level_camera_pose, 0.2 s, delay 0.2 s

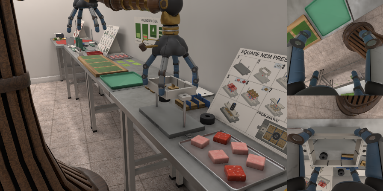R 93 269 891, 0 100 0, 37 1 93, 173, tips 0 -99 180, 95 -2 180, -2 94 180, -95 0 180. L -319 99 1430, 0 100 0, 63 0 -77, 195, tips 0 110 179, 110 0 179, 0 -110 179, -110 0 179. Base. Camera 424, -1 34 94, 100 2 0
R523567473500600500537501593173t500500500i500500500m500500500r500500500 L420525608500600500563500423195t500500500i500500500m500500500r500500500 B500500500

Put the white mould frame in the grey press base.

R523572473500600499536501593158t499513502i476509502m514481501r521488501
